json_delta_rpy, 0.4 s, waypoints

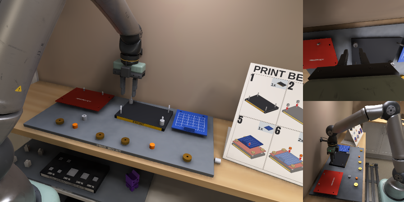R 513 -120 927, 0 0 -100, -1 -100 0, 34. Camera -142 -354 1261, 87 18 -46, 25 -96 9

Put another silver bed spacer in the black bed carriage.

{"arm": {"position": {"x": -129.9, "y": 94.0, "z": 1.3}, "rotation": {"roll": 0.0, "pitch": 0.1, "yaw": 0.0}}}
